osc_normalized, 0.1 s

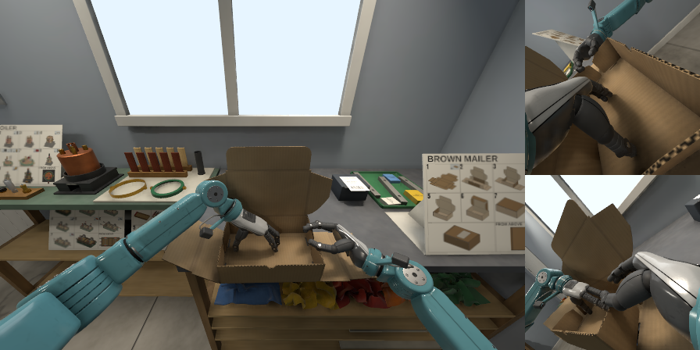R 548 -132 882, -1 100 -4, 99 1 10, 30, tips 19 34 122, 20 77 128, 6 81 125. L 572 20 815, 2 -3 -100, -2 100 -3, 96, tips 15 13 122, 21 -106 124, 4 -107 125. Base. Head 0 29. Camera 213 0 1260, 88 0 -48, 0 -100 0

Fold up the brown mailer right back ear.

[0.000, -0.002, -0.018, 0.000, 0.000, 0.000, 0.41, -0.001, -0.060, 0.014, -0.003, 0.037, 0.007, 0.000, 0.017, 0.003, 0.000, 0.000, 0.000, 0.000, 0.000, 0.000, -0.85, 0.000, 0.000, 0.000, 0.000, 0.000, 0.000, 0.000, 0.000, 0.000, 0.000, 0.000, 0.000, 0.000, 0.000]
